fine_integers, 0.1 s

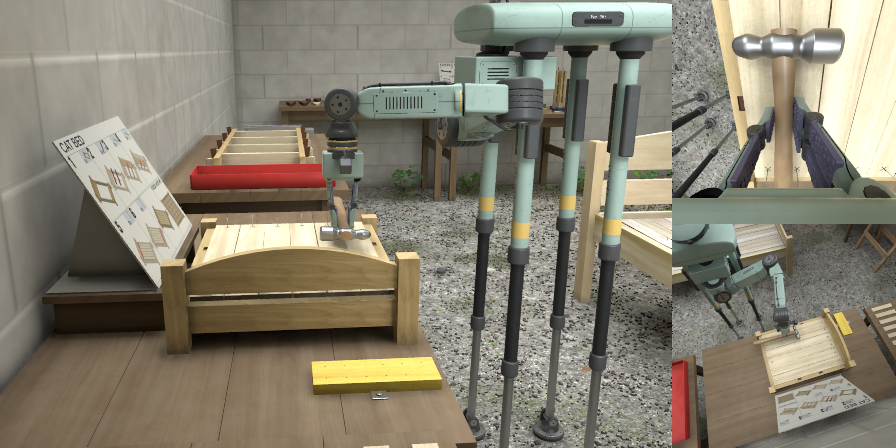R 565 322 134, 0 4 -100, 100 -1 0, 22. Base. Camera 679 1655 489, -7 -96 -26, -100 8 -1
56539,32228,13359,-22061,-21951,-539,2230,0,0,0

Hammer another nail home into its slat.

56506,32626,17559,-22120,-21623,-610,8,13,11,0
